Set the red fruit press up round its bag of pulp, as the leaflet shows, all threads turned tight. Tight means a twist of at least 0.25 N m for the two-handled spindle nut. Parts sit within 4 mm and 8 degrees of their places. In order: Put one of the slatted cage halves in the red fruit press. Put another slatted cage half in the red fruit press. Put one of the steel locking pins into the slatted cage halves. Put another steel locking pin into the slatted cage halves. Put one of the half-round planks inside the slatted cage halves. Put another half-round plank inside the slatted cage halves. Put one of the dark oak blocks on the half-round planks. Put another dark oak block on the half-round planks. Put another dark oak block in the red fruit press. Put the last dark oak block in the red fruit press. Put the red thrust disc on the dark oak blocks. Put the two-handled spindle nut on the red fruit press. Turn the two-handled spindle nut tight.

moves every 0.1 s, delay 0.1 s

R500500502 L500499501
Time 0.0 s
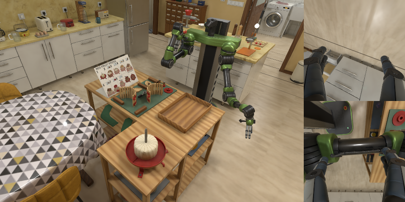C537 R574684733500600500441500419126t500425646i512574647m488574647e543707692 L718801542508588453560533572126t500575645i512426647m488426647e695770638

R500498502 L500497501
R500494502e500496500 L500493501e500494499
R500488501e500490500 L500487501e500488500
R500482501e500484500 L500480501e500480500
R500476502e500478500 L500474501e500476499
R500471502e500472500 L500469501e500474498
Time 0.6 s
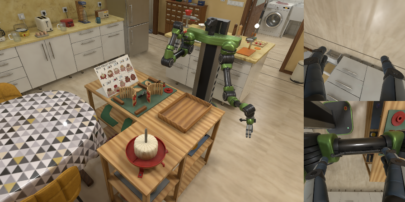C537 R574680733500600500441500419126t500425646i512574647m488574647e543702692 L718796542508588453560533572126t500575645i512426647m488426647e695764638

R500470502e500472500 L500469501e500474498
R500472501e500474500 L500471501e500474499
R499474501e500476500 L500474501e500474499
R499475501e500477500 L500474501e499474499
R499476502e500478501 L500475501e499475500
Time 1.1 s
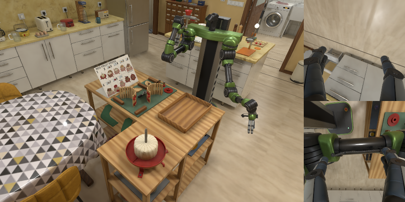C537 R574667733500600500441500419126t500425646i512574647m488574647e543689692 L718783542508588453560533572126t500575645i512426647m488426647e695753638

R500476502e500477500 L499474501e499475500
R500476502e500478500 L499475501e499475500
R500475502e500477500 L500474501e499475500
R500475502e500476500 L500473501e500475499
R500476502e500478500 L500474501e500476499
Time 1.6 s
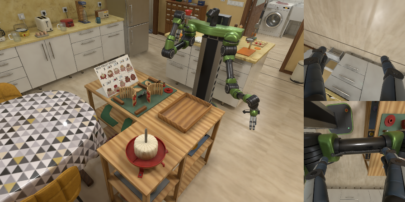C537 R574656733500600500441500419126t500425646i512574647m488574647e543678692 L718772542508588453560533572126t500575645i512426647m488426647e695742638

R500477502e500479500 L500476501e499476500
R500476501e500478500 L500475501e499475500
R500476501e500478500 L500475501e499475500
R500476502e500478500 L500475502e499475500
R500476502e500478500 L500475502e499475500
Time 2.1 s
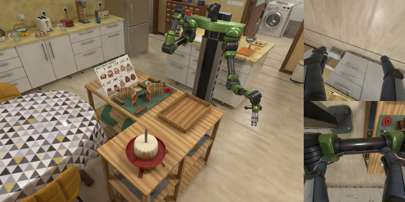C537 R574646733500600500441500419126t500425646i512574647m488574647e543667692 L718762542508588453560533572126t500575645i512426647m488426647e695731638

R499475502e500477500 L500474501e499474500
R499477502e500479500 L500475501e499474500
R500481502e500483501 L500479501e499475501
R500487502 L499486501e499482501
hold
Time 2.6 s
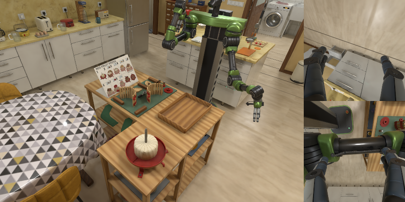C537 R574636733500600500441500419126t500425646i512574647m488574647e543658692 L718752542508588453560533572126t500575645i512426647m488426647e695720638

L500497501
hold
hold
hold
R501500499499502497500t500505500i500495500m500495500 L500496498495498500500t500495500i500505500m500505500
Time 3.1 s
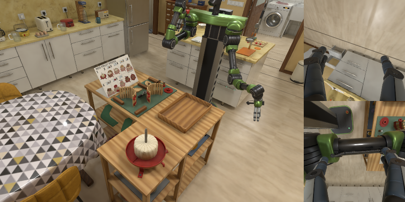C537 R574635733500600500441500419126t500425646i512574647m488574647e543658692 L718751541508588453560533572126t500575645i512426647m488426647e695720638

R503502494499505493500t500512500i500488500m500488500 L501494494490496501500t500488500i500512500m500512500
R505505487499509488500i500489500m500489500 L501492489486493503500t500488500i500512500m500512500
R505507480499512483500t500511499i500490499m500490499 L502490487485490505500t500489500i500511500m500511500
R505509471498517477500t500511499i500490499m500490499 L503487484486485509500t500489500i500511500m500511500
R504509464497521472500t500511500i500489500m500489500 L503486483488482512500t500489500i500511500m500511500
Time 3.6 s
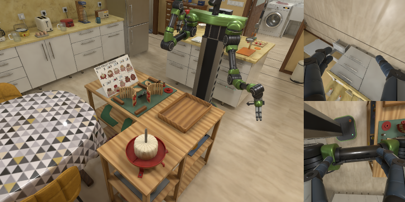C537 R577637725519598498432512428099t500441645i512558647m488558647e538667698 L718748536510578439549550572099t500559646i512442647m488442647e696721640

R501509458497523469500t500512500i500488500m500488500 L503484482490480515500t500489500i500511500m500511500
R497508455497524468500t500513500i500487500m500487500 L503484482492479517500t500489500i500511500m500511500
R493509452497525469500t500512500i500488500m500488500 L504484482493479518500t500489500i500511500m500511500
R489509450496525469500t500512500i500488500m500488500 L504485483494479519500t500489500i500511500m500511500
R484511448496525470500t500512500i500488500m500488500 L503487485496479519500t500489500i500512500m500512500
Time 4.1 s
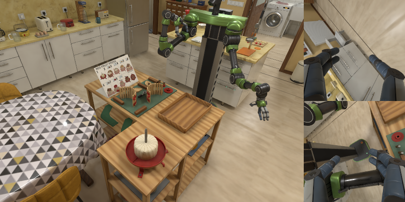C537 R576641704558579480423545454063t500459645i512540647m488540647e535690712 L720741527512573433510566574066t500542646i512459647m488459647e700715633

R480512447496526469500t500508500i500493500m500493500 L503487488498479520500t500488500i500512500m500512500
R476514446496526470500t500507499i500494499m500494499 L502488490499480520500t500496499i500503499m500503499
R474516446496526469500t500503500i500497500m500497500 L502488492500480519500t500487497i500510498m500510498
R472518446495525470500t500506499i500495500m500495500 L502489493500479519500t500496499i500503499m500503499
R471520447495525469500t500516496i500488498m500488498 L501489494501479519500t500487497i500510498m500510498
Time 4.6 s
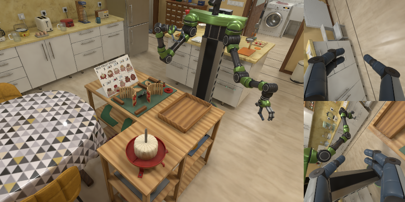C537 R567646679575545451440577478044t500470645i512531646m488531646e544713725 L721737522512576436467564569038t500527644i512472646m488472646e705707628

R471521448494525469500t500503500i500498500m500498500 L500490497502479519500t500502501i500499501m500499501
R471522449495526469500t500496501 L500490500503479518500i500499501m500499501
R471523451495526469500 L500491503505478518500t500506502
R471524453496526469500 L500491505506478517500
R471525455497526469500 L499491507506478516500
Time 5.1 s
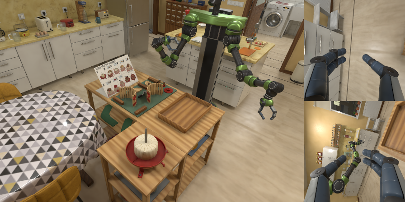C537 R553655655563507422475596489040t500471645i512528646m488528646e561730735 L721733522510582444430546554040t500529645i512472646m488472646e708702625

R471526456498526470500 L498492510507478516500
R471527458499526470500 L498492511508478515500
R470528459501527470500 L498493512509478515500
R469529461504527470500 L498493513510477513500
R468529462506528471500 L498493514511477512500
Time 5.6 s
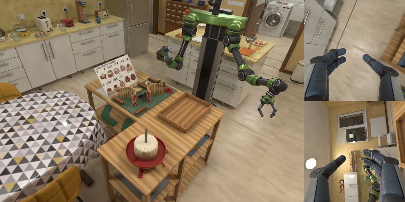C537 R539667636526487404516598491041t500470645i512528646m488528646e577738741 L720731526508591458407522530040t500529645i512472646m488472646e711701625

R468528464507528472500 L498492514511476511500
R467526466508528472500 L498492513511476511500
R469524470509526474500 L498493511510477510500
R470521475509525475500 L498493510509479508500
R470519479509525475500 L498493508508478507500
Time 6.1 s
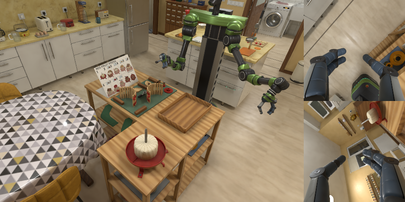C537 R524679621483497402550586489041t500470645i512528646m488528646e582738738 L719728532504597476400504497040t500529645i512472646m488472646e712700625

R468518481509526474500 L499491506507476506500
R467519484510526473500 L500490503506474506500
R467520488511526472500 L500489500504473506500
R469521494511526471500 L500489498503472505500
R471523499512525470500 L500489498503472504500
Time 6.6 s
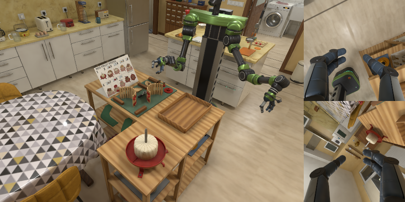C537 R508689614451525416574563475041t500470645i512528646m488528646e580732723 L719725532502599486409497458040t500529645i512472646m488472646e712701625

R475525503512524470500 L500489498503472504500
R478528507512523469500 L500489498503472504500
R483532512513523469500 L500489498503472503500
R487535515513522469500 L501488498503472503500
R492537519513520469500 L500488498503472502500
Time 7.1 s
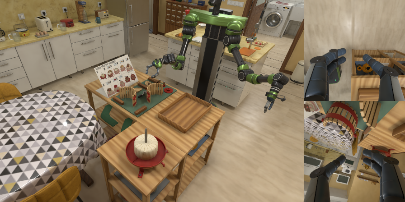C537 R499704618447563443584531455041t500470645i512528646m488528646e574720709 L720720531501600493435495424040t500529645i512472646m488472646e710701625

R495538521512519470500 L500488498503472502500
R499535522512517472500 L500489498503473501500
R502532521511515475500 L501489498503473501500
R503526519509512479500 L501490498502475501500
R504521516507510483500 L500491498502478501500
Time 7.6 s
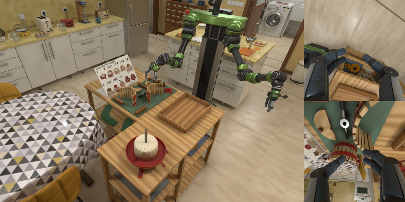C537 R499720627467588467578506438041t500470645i512528646m488528646e567711703 L720716530500600498472498404040t500529645i512472646m488472646e708700623

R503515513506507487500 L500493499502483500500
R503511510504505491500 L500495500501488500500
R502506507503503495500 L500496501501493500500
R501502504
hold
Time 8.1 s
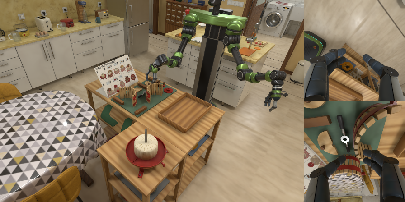C537 R500725631476594475573501432041t500470645i512528646m488528646e565709702 L720714529500600500490500400040t500529645i512472646m488472646e706698622

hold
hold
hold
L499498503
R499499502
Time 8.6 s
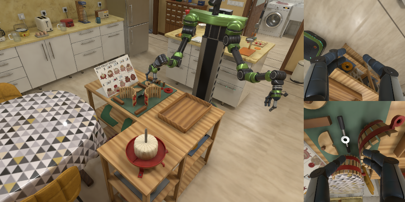C537 R500725631476594476573501432041t500470645i512528646m488528646e564708701 L720714529500600501490500400040t500529645i512472646m488472646e706698622

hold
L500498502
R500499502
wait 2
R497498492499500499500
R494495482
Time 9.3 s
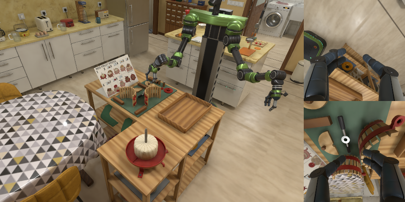C537 R500725631476594476573501432041t500470645i512528646m488528646e564708701 L720714529500600501490501401040t500529645i512472646m488472646e706698622

R491493473499499499500
R491493472
R492494476
R495495484
R497496492
